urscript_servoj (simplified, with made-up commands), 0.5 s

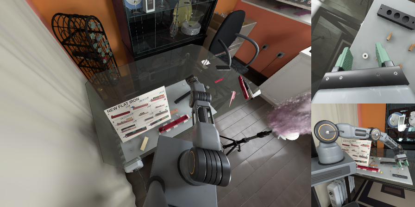R joints -3 90 33 -41 77 -56, 642 -95 55, -17 -65 -74, -97 25 0, 59. Torso joints 565. Base. Head 12 58. Camera 8 181 828, 52 11 -85, 21 -98 0
servoj([-0.0439, 1.5626, 0.5798, -0.7186, 1.3365, -0.9760])
rq_move(94)
set_torso([0.565])
set_base([0.000, 0.000, 0.0000])
set_head([0.2080, 1.0127])

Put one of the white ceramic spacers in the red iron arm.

servoj([-0.0450, 1.6558, 0.4590, -0.7137, 1.3585, -0.9939])
rq_move(113)
set_base([0.000, 0.000, -0.0006])
